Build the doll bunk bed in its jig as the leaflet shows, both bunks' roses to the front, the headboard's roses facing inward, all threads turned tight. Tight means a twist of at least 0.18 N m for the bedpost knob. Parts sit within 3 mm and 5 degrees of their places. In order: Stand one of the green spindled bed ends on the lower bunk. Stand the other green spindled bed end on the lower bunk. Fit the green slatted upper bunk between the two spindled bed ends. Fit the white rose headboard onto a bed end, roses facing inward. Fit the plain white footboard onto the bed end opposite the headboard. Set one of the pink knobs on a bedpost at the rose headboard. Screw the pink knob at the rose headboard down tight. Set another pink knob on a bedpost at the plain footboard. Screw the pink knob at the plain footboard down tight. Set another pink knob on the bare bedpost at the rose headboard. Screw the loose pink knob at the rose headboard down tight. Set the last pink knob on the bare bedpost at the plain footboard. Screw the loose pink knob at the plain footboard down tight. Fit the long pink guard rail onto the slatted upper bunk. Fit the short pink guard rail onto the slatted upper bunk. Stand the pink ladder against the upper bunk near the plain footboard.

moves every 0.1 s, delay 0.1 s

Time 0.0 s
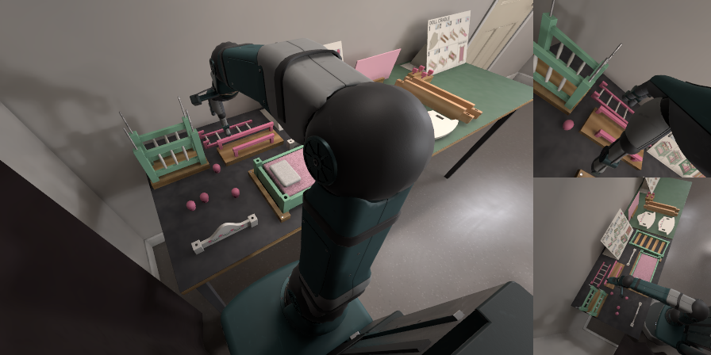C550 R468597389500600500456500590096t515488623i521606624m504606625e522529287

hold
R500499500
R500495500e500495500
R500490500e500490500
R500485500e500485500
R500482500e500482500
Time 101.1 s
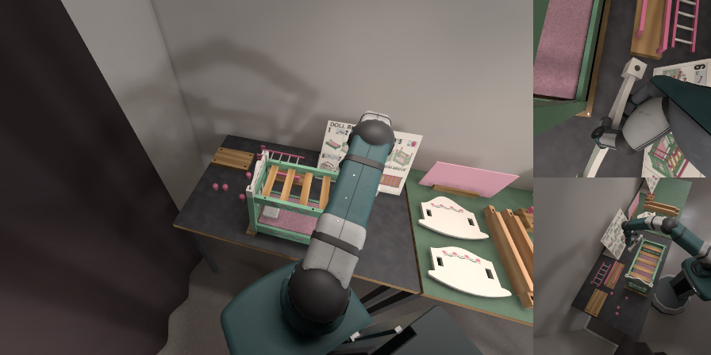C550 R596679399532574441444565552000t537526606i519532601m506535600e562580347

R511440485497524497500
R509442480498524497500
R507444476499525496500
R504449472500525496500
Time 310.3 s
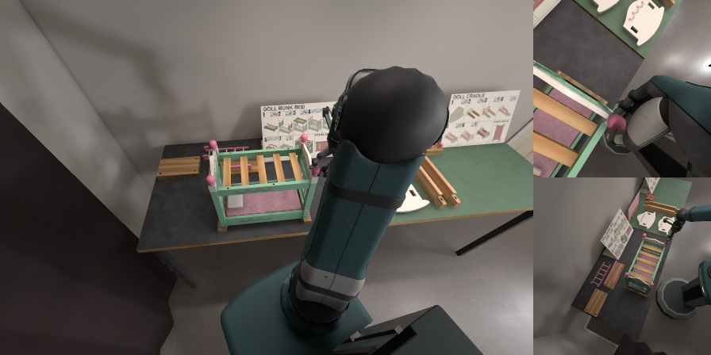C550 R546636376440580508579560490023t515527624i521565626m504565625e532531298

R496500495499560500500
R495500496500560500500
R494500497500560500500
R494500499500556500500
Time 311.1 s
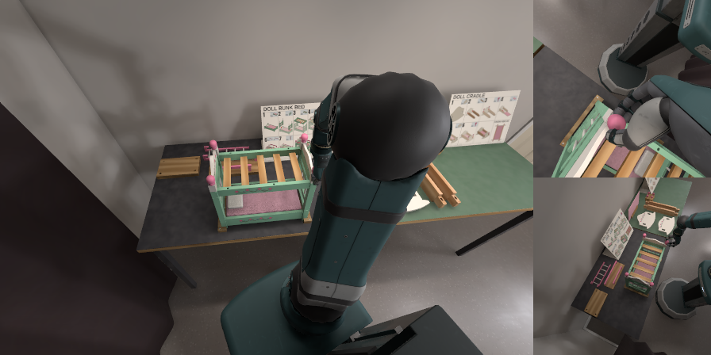C550 R545636375499580560501560420023t515527624i521565626m504565625e529530293

Rt501512497i499492498m500497499
R501499501501497500500t500504499i500497499m500499500
R501498501501493500500t500499500i500501500m500501500
R502498501500482500500t500496500i500503500m500503500
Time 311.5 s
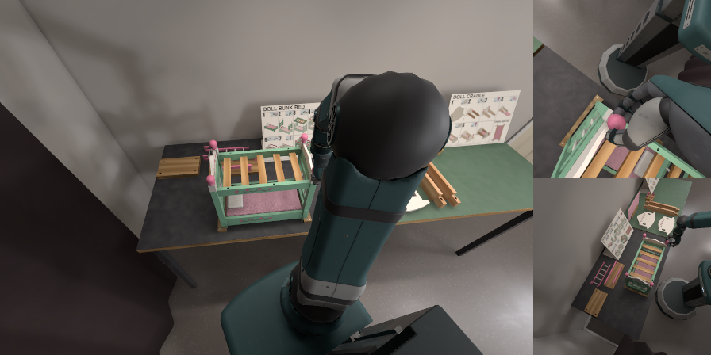C550 R545636376498580560503560420024t515527624i521566626m504565625e529530293

R504497501500470500500t500495500i500504500m500504500
R505497502500457500500
R505499503500447500500
R504500504500441500500
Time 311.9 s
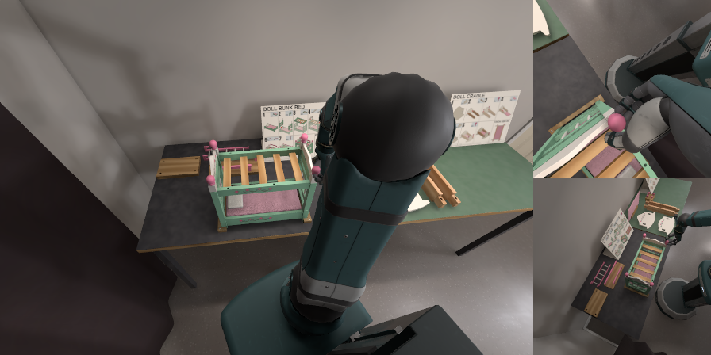C550 R545635376474580554534560428033t515523624i522571626m503570626e530530293

R504500505500440500500
R503500506501439500500
R501500507501439500500
R499500507500440500500
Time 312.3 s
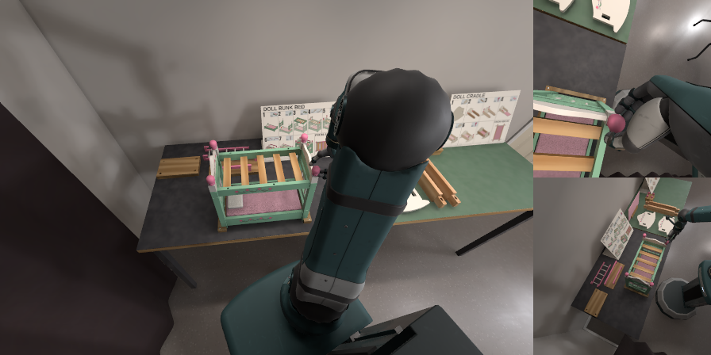C550 R546635376442580516577560478034t515522624i522571626m503570626e532531297

R498500506500440500500
R497500505500440500500
R496500505501440500500
R495500504500440500500
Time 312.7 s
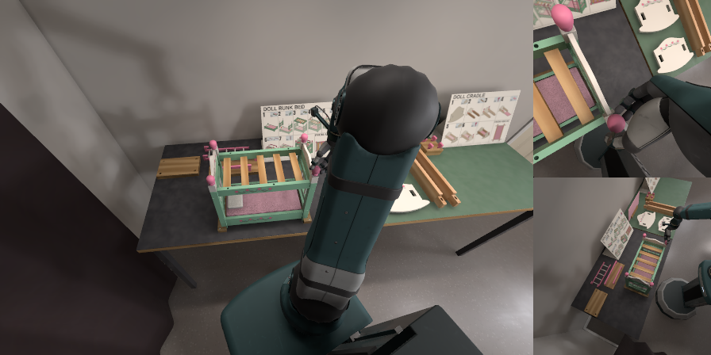C550 R545635377450580466566560545034t515522624i522571626m503570626e534533304

R494500503500440500500
R493500501500440500500
R493500499500440500500
R494500498500441500500
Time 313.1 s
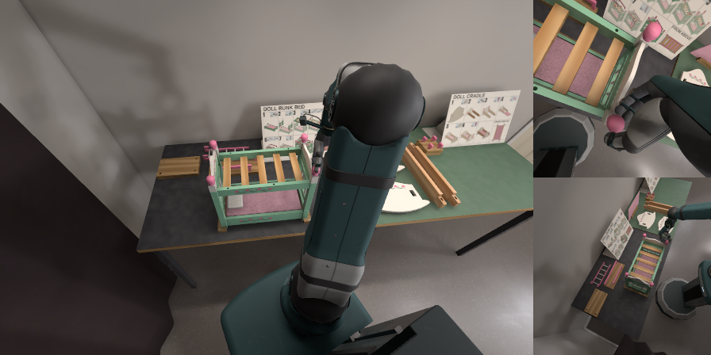C550 R544635377494580440508560579034t515522624i522571626m503570626e533535309

R495500497500440500500
R495500496500439500500
R496500495500440500500
R497500494500440500500
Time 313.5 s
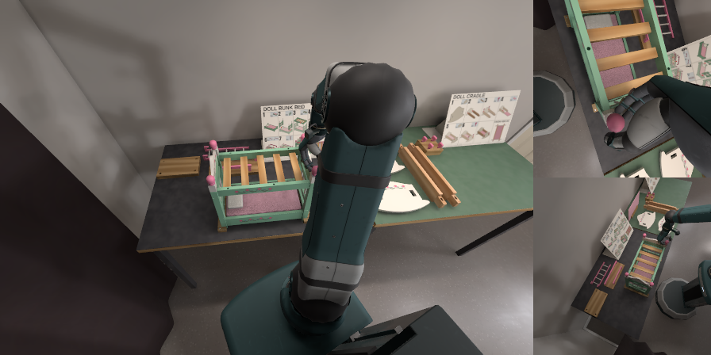C550 R544635377542580457444560558034t515522624i522571626m503570626e530534308

R498500494500440500500
R500500493499440500500
R501499493499440500500
R502499494500440500500
